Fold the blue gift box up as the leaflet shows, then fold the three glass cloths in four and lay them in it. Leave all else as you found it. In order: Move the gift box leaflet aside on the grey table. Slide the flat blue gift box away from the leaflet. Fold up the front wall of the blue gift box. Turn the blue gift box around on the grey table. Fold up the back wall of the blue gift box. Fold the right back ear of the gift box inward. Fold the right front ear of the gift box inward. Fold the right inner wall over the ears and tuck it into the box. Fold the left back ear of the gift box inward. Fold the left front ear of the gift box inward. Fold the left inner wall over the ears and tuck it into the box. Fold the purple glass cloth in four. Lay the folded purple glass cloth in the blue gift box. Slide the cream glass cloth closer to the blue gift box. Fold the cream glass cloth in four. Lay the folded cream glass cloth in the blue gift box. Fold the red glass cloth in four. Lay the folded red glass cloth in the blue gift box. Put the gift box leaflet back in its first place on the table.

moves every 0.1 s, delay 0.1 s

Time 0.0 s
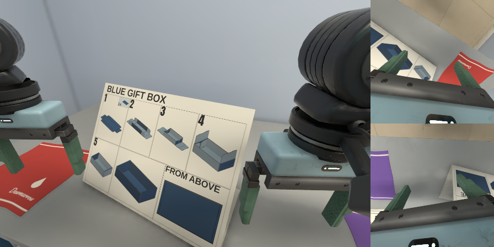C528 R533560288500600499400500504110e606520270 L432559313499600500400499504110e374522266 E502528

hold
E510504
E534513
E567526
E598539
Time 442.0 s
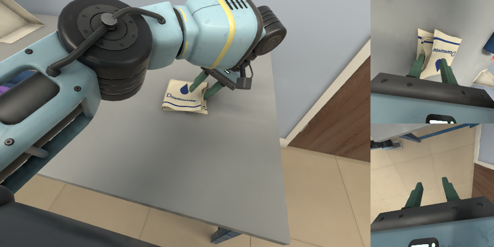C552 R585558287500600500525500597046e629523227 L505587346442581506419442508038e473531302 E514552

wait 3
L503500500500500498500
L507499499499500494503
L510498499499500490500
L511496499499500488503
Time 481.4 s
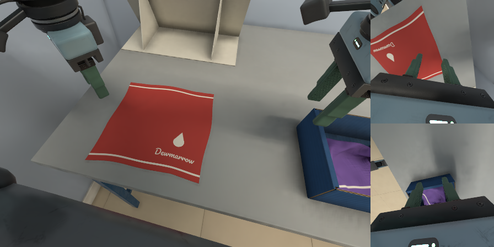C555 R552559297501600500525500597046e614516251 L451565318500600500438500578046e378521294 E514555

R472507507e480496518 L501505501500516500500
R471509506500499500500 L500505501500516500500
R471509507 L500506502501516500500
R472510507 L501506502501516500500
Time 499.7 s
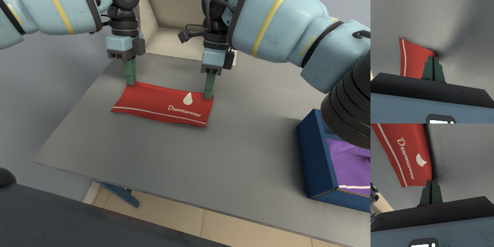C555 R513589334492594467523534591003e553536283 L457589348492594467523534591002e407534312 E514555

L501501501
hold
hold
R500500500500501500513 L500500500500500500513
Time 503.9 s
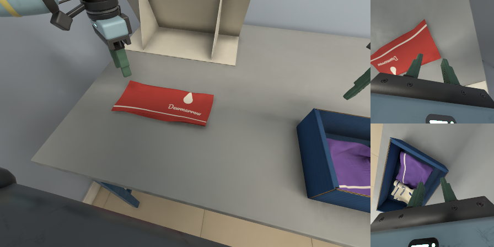C555 R575558296499600500450499587038e624522239 L455575345502600491441508580044e392525304 E514555

R538499480500485500500 L498499496502487501500
R538500480500485500500e514507467 L498499495501487501500
R538499481500485500500e512506467 L498499495501487501500
R538499481500485500497e510505467 L498499496501487500500
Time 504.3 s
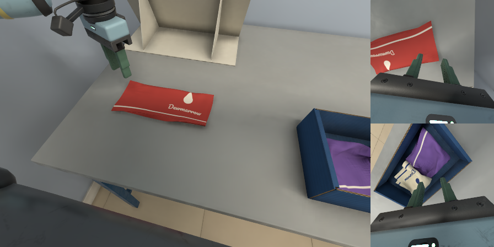C555 R592558287500600500432500573038e631526225 L454575343502600494425505566044e390524303 E514555

R538500481500485499500 L498498496501487500500
R538501482500485499500 L498498496501486501500
R539503484500484500500 L498499496501486501500e497495497
R541506486500483500500 L498500496501487501500
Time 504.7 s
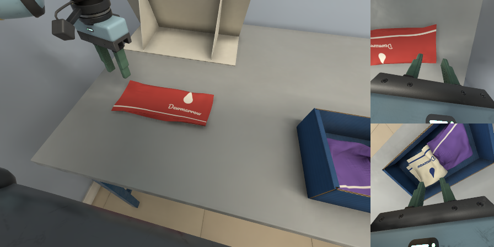C555 R608557279500600500417500556035e635529211 L454574341502600496413503550044e388524302 E514555

R541507487500483499500 L498499496502487501500
R539506487500484499500 L498499496502487501500
R530504490500487499500 L498499497501490501500
R521503493500491499500 L498500498500493501500
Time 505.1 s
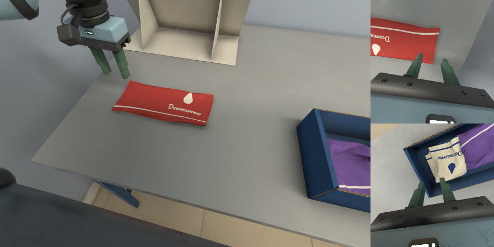C555 R626560273499600500406499533035e636533201 L453574340501600500405501531044e386522300 E514555

R511502497500495500500 L499500499500496500500
hold
hold
hold
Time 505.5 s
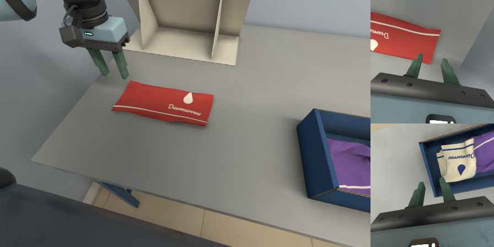C555 R632561271499600500403499525035e636533199 L452574339501600500403501524044e385522300 E514555

hold
L501505500
L501510500500500499500
L501515500499500498500
L500518500499500498500
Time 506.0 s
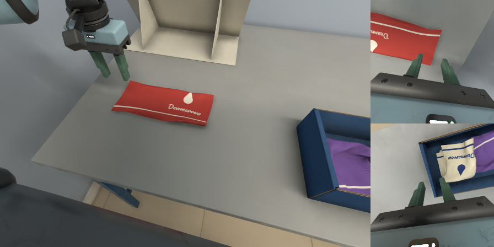C555 R632561271499600500403499525035e636533199 L453576339501600500403501524044e385523300 E514555

L500519500500500498500
L501519500
L501519500500500499500e499506501
L501519500e500504501
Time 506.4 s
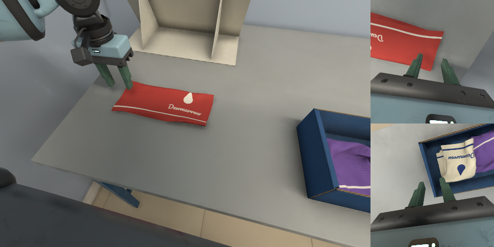C555 R632561271499600500403500525035e636533199 L453584339504600499403504525044e384527300 E514555

L500515500
L500510500
L500505500
hold
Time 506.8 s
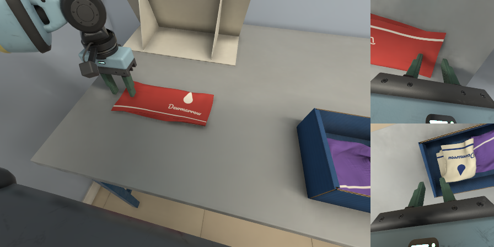C555 R632561271499600500403500525035e636533199 L453590339504600499403504525044e384529300 E514555

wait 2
L500501500
L500503500
L500504500
L500504500
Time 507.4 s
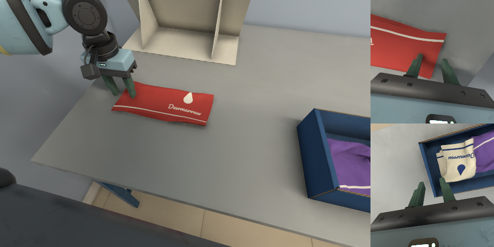C555 R632561271499600500403499525035e636533199 L453592339504600499403504525044e384529300 E514555

L501504499
L503504499500500500496
L504505499
L506504498499500499493
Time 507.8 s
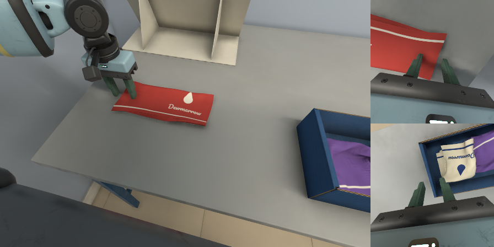C555 R632561271500600500403500525035e636533199 L453592339504600500403504525042e385530301 E514555

L506503498
L506503498499500499493
L506503498
L504503499500500499494
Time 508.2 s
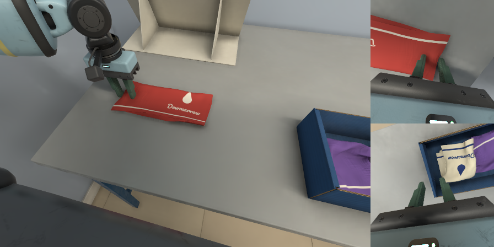C555 R632561271499600500403499525035e636533199 L455592339504600499403504525028e386530301 E514555

L504504499
L503504499500500500493
L504504498
L503504498499500500495
